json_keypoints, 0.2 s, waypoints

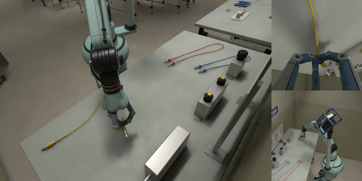R 607 -145 921, 32 -6 -94, 82 52 25, 0, tips 0 3 130, 8 9 130, -8 0 130. Camera 941 -205 1430, -66 26 -71, 42 90 -6
{"arm": {"points": [568.7, -137.9, 1034.2, 599.2, -150.2, 918.4, 615.6, -139.9, 923.3], "thumb": [0.0, 2.9, 130.1], "index": [7.5, 8.9, 130.2], "middle": [-7.8, 0.1, 130.4]}}

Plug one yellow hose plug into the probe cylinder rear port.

{"arm": {"points": [579.3, -103.4, 1026.6, 606.4, -115.2, 908.4, 634.8, -86.9, 919.4], "thumb": [0.0, 19.9, 113.1], "index": [-15.8, -9.3, 104.8], "middle": [16.2, -9.0, 104.2]}}
